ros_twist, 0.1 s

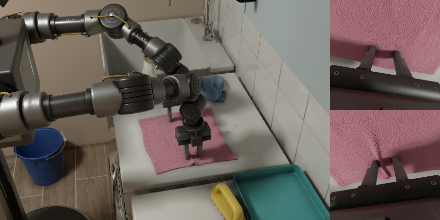R 638 -180 15, 1 0 -100, 100 6 1, 34. L 626 32 16, 0 0 -100, -100 -5 0, 42. Base. Camera 381 -1180 995, 13 79 -61, 98 -18 -3

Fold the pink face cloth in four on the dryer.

right_twist: {linear: {x: 0.000, y: 0.000, z: 0.000}, angular: {x: 0.00, y: 0.00, z: 0.00}}
right_gripper: {position: 0.043}
left_twist: {linear: {x: 0.000, y: 0.000, z: 0.000}, angular: {x: 0.00, y: 0.00, z: 0.00}}
left_gripper: {position: 0.042}
cmd_vel: {linear: {x: 0.000, y: 0.000}, angular: {z: 0.00}}
